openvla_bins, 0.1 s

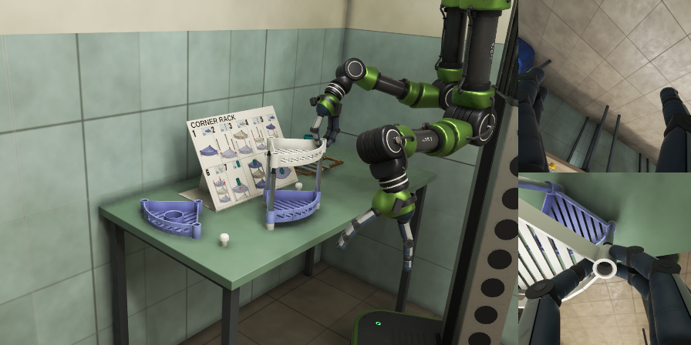R 201 -98 1578, -14 94 30, 75 -9 65, 14, tips 0 -17 145, 12 13 146, -12 15 146. L 249 174 1071, -32 94 14, 95 32 -2, 126, tips 0 75 145, 12 -74 147, -12 -74 147. Base. Camera 660, 5 -94 -34

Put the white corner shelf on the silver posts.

128 130 129 128 128 128 0 128 128 128 128 128 128 128 128 128 128 128 128 128 128 128 255 128 128 128 128 128 128 128 128 128 128 128 128
